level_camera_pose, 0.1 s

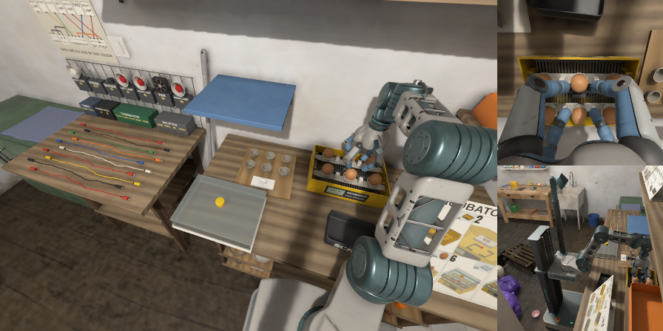R 412 533 502, 0 100 -1, -47 1 89, 57, tips 0 -38 157, 38 0 158, 0 38 157, -38 0 157. Base. Head 18 48. Camera 1548, 0 74 67, 100 0 0
R603633376500600499453501589057t500500500i500500500m500500500r500500500 B500500500 E500500

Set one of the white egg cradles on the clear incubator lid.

R604633376500600500454500589058m500499500 E499500
